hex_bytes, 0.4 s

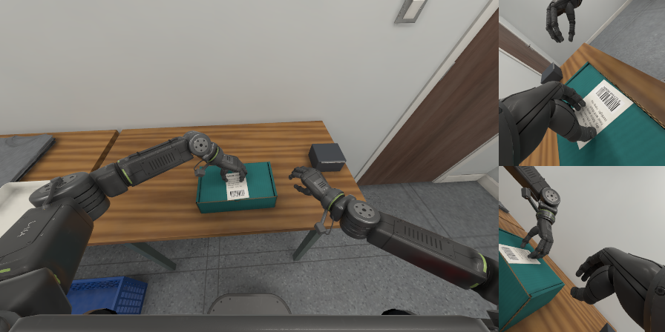R 143 471 326, -36 74 57, -40 -67 62, 19, tips 12 23 104, 18 55 105, 3 55 105, -10 55 102, -23 57 92. L -59 537 383, 0 100 0, -100 0 -8, 40, tips 13 -13 105, 18 -65 105, 4 -66 106, -11 -67 102, -23 -68 92. Base. Head 0 50. Camera 639, 0 77 64, 100 0 0

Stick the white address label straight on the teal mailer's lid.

80D7FE7F9804807804C2280080080080080080080080080080080080080080080083382F88580080080080F800800800800800800800800800800800800800800800800800800800800
